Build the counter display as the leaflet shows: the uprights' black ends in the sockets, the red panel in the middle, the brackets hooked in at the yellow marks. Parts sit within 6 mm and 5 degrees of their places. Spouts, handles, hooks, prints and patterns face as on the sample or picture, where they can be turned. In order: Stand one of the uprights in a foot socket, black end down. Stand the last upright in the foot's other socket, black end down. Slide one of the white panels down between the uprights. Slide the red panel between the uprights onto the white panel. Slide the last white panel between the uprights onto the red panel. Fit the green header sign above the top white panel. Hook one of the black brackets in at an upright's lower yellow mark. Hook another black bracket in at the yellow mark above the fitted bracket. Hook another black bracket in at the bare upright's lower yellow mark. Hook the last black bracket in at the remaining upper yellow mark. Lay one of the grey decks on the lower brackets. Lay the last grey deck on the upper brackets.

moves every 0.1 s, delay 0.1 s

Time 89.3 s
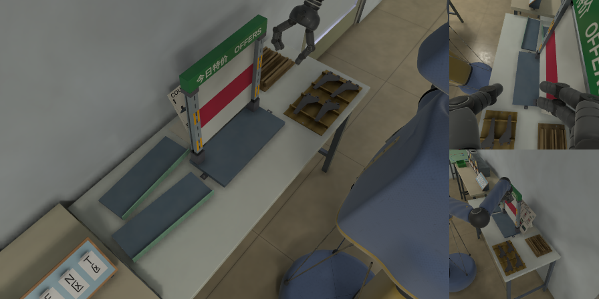C555 R557739531461585464422490562063t500448676i515535664m485533661e699665565

R519549512505501495500t500512486i500498498m500497500
R517549512505501495500t500512486i500498500m500498500e504513501
R516549512505501495500t500510492i500499500m500499500e501511501
R516549513505500495500t500503502i500496499m500496499e502512502
R516549513505500495500t500495504i500498500m500499500e499513502
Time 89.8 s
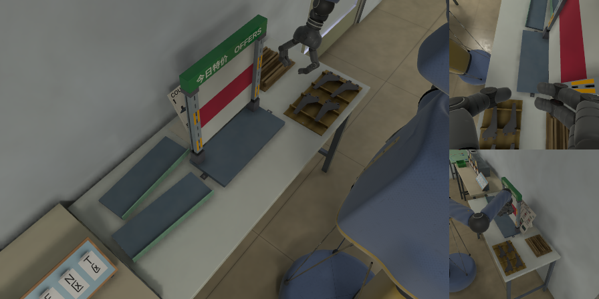C555 R566766538468590471422492562041t500467660i515531660m485530660e702672565

R516550513505501495500t500499498e498513502
R515549513506501495500t500502495m500501500e494514502
R515549514506501495500t500504496m500501500e494513503
R515549514506500494500t500503499e490512504
R515548514507500494500e488511504
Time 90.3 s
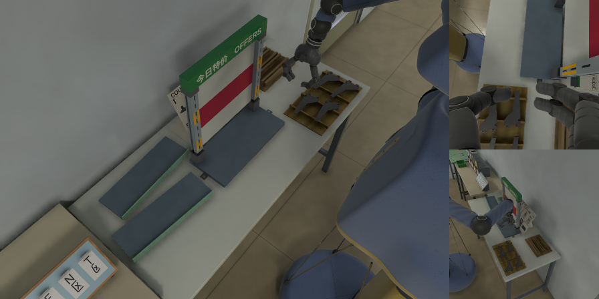C555 R575793546476595479422494562039t500467659i515529660m485529660e699679566

R516549515507500494500e489512504
R517547516508500494500
R518547517509500493500
R519547517509499493500
R521545519510498492500e481513505
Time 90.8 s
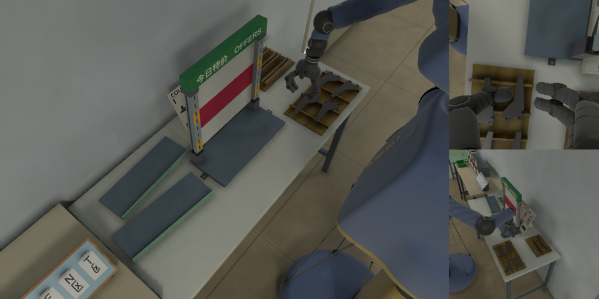C555 R584819556488599491421496561038t500469659i515529660m485529660e692685568

R522539518511498492500e481508504
R515523511508499494500e488506503
R506507503e496505501
Re498500501
hold
